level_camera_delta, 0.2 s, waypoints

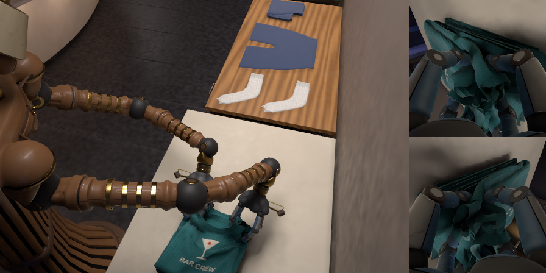R 143 1244 679, -39 68 -62, -82 -56 -10, 38, tips 0 -27 178, 30 0 179, 0 30 179, -30 0 178. L -42 1244 762, -20 68 -71, -46 57 68, 38, tips 0 28 178, 30 0 179, 0 -30 179, -30 0 179. Base. Camera 2131, 0 72 70, 100 0 0

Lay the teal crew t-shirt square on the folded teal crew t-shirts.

R510500525500499500516t500488501i504500500m500504500r496500500 L510500525500500500515t500512502i504500500m500496500r496500500 B500500500
